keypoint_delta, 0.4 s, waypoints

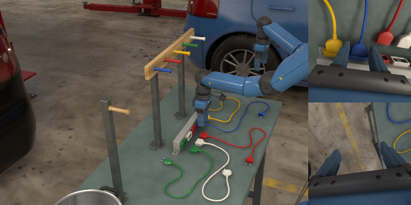R 514 822 1788, 0 100 0, -55 0 -83, 94. L 172 933 1441, 0 100 -1, -45 -1 -89, 46. Base. Camera 980, -3 49 87, 100 6 0

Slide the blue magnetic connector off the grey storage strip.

R500499499 L501511499499501501499500501 B500500500
